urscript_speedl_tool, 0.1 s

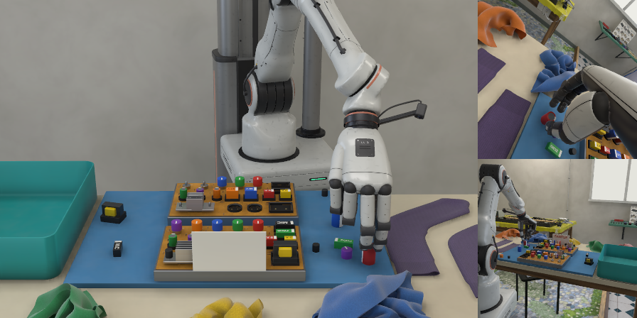R 236 613 1153, 0 100 0, -10 0 -99, 30, tips 21 41 177, 34 92 178, 9 92 178, -14 57 94, -30 55 84. Base. Camera 684, 0 37 93, 100 1 0

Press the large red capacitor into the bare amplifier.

speedl(in_tool([0.000, 0.000, 0.053, 0.00, 0.00, 0.00]), a=5)
rq_move(200)
set_thumb([0.000, 0.000, 0.000])
set_index([0.000, 0.000, 0.000])
set_middle([0.000, 0.000, 0.000])
set_ring([0.000, 0.000, 0.000])
set_little([0.000, 0.000, 0.000])
set_base([0.000, 0.000, 0.00])
